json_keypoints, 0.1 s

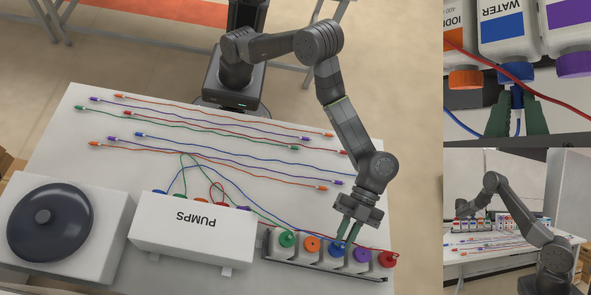R 749 389 162, 85 -22 -47, 25 97 0, 14. Base. Camera 967 61 972, -46 -4 -89, -20 98 6
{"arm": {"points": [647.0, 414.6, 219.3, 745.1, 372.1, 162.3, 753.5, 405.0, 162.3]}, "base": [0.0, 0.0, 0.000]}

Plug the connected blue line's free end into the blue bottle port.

{"arm": {"points": [648.1, 414.6, 207.2, 746.3, 378.7, 147.6, 751.3, 398.1, 147.4]}}
